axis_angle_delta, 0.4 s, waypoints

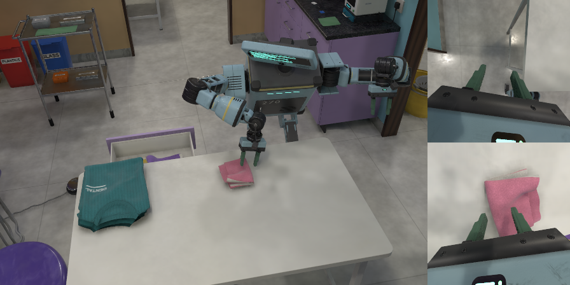R 521 -221 867, 23 -20 -95, 9 -97 23, 53. L 424 384 1028, 37 -3 -93, -9 -100 0, 55. Base. Camera 1879 -402 2172, -76 2 -65, 6 100 -5

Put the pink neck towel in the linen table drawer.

right position: 0.0 -0.3 -4.2; rotation: 0.15 -0.91 0.38 0.1
left position: 0.0 0.0 0.0; rotation: 0.50 0.10 0.86 0.1
